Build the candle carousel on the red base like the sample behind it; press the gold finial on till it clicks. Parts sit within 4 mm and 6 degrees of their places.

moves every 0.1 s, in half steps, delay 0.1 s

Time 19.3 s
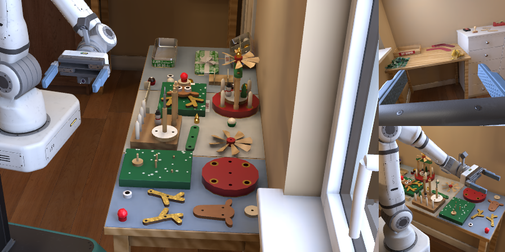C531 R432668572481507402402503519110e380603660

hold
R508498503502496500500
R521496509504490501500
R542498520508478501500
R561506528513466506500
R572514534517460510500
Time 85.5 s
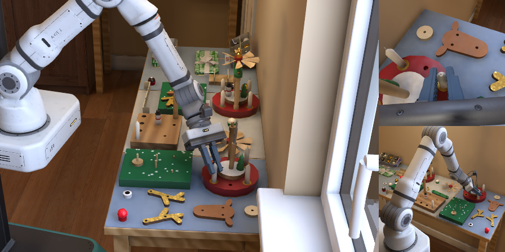C531 R521750606532569435411500455013e450633652

hold
hold
hold
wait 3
R494486511
R486472526500498500500
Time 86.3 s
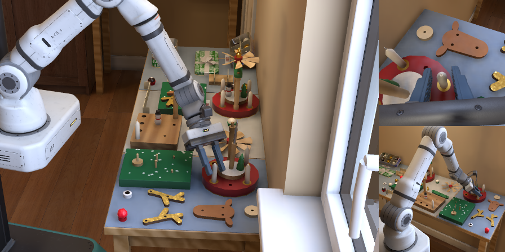C531 R521750606532569435411500455030e450633652

R473458549500496498500
R463456568498494498503
R450466586496490497500
R442480599495486495500
R440490603495482495500
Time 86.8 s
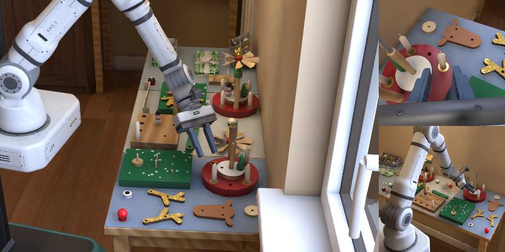C531 R514742620536568436413501451033e441625659

R440492603493480493500
R440494603493478493500
R439496605493476493500
R439496605493474493500
R439496607491474493500
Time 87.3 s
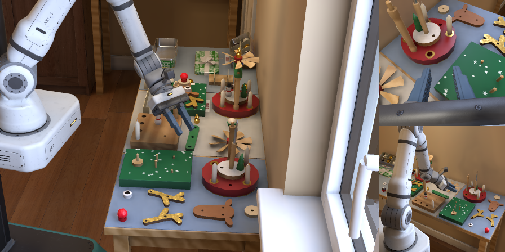C531 R498740648553561441424502435033e430618676

R439498607491476493500
R439502607493478495500
R439506605493480495500
R442510603495480495500
R451516590495484495500
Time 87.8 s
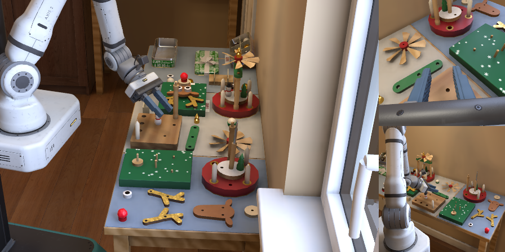C531 R483740674567553448439501421033e422619693

R464522572496488497500
R480526544
R491524525500496500500
R499518510
R501512504
